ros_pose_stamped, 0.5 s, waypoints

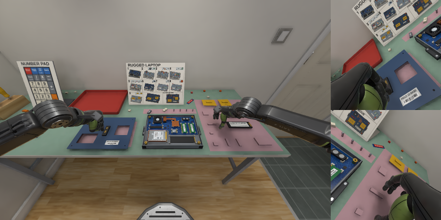R 523 -300 852, -1 0 -100, 100 -2 -1, 56, tips 15 11 125, 24 82 125, 6 82 125, -10 40 66, -21 39 60. L 428 299 909, -2 2 -100, -100 0 2, 0, tips 21 -44 80, 17 -47 124, 6 -43 74, -10 -40 66, -22 -39 59. Base. Head 0 42. Camera 105 0 1321, 74 0 -67, 0 -100 0
right_pose: {position: {x: 0.5230, y: -0.2998, z: 0.8517}, orientation: {x: -0.713, y: -0.701, z: 0.006, w: 0.003}}
right_gripper: {position: 0.0558}
right_thumb: {thumb_x: 0.0150, thumb_y: 0.0114, thumb_z: 0.1247}
right_index: {index_x: 0.0236, index_y: 0.0823, index_z: 0.1254}
right_middle: {middle_x: 0.0060, middle_y: 0.0822, middle_z: 0.1252}
right_ring: {ring_x: -0.0101, ring_y: 0.0403, ring_z: 0.0661}
right_little: {little_x: -0.0211, little_y: 0.0393, little_z: 0.0600}
left_pose: {position: {x: 0.4278, y: 0.2989, z: 0.9087}, orientation: {x: -0.707, y: 0.707, z: 0.012, w: 0.001}}
left_gripper: {position: 0.0000}
left_thumb: {thumb_x: 0.0209, thumb_y: -0.0444, thumb_z: 0.0801}
left_index: {index_x: 0.0175, index_y: -0.0468, index_z: 0.1242}
left_middle: {middle_x: 0.0061, middle_y: -0.0435, middle_z: 0.0743}
left_ring: {ring_x: -0.0102, ring_y: -0.0404, ring_z: 0.0662}
left_little: {little_x: -0.0222, little_y: -0.0386, little_z: 0.0595}
base: {forward: 0.0000, left: 0.0000, turn_left: 0.000}
head: {pan: 0.000, tilt: 0.734}

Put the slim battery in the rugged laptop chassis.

right_pose: {position: {x: 0.5544, y: -0.4603, z: 0.8421}, orientation: {x: -0.716, y: -0.698, z: 0.000, w: 0.004}}
right_gripper: {position: 0.0561}
right_thumb: {thumb_x: 0.0151, thumb_y: 0.0111, thumb_z: 0.1247}
right_index: {index_x: 0.0242, index_y: 0.0826, index_z: 0.1254}
right_middle: {middle_x: 0.0059, middle_y: 0.0824, middle_z: 0.1253}
right_ring: {ring_x: -0.0101, ring_y: 0.0404, ring_z: 0.0662}
right_little: {little_x: -0.0214, little_y: 0.0393, little_z: 0.0602}
left_pose: {position: {x: 0.4278, y: 0.2986, z: 0.9089}, orientation: {x: -0.707, y: 0.707, z: 0.012, w: 0.001}}
left_thumb: {thumb_x: 0.0209, thumb_y: -0.0445, thumb_z: 0.0801}
left_index: {index_x: 0.0173, index_y: -0.0476, index_z: 0.1251}
left_middle: {middle_x: 0.0060, middle_y: -0.0433, middle_z: 0.0745}
left_ring: {ring_x: -0.0101, ring_y: -0.0397, ring_z: 0.0667}
left_little: {little_x: -0.0219, little_y: -0.0385, little_z: 0.0602}
